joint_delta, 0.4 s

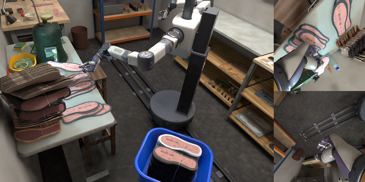R joints 53 109 -61 118 -103 48 35, 457 -563 884, 92 -23 -31, -30 8 -95, 21, tips 15 28 124, 21 65 126, 4 65 126, -13 65 122, -27 67 109. L joints 96 86 -106 103 -151 73 83, 518 671 905, 59 81 9, 4 -13 99, 0, tips 15 -37 124, 21 -51 126, 4 -50 125, -13 -47 122, -28 -49 109. Torso joints 542. Base. Camera -275 1541 1706, 31 -69 -65, -89 -45 6

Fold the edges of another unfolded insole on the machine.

R500500500501500501501501t500500500i500501500m500500500r500500500l500500500 L493606518470543275322500t502487495i499507497m500502499r501501499l500500500 B500500500
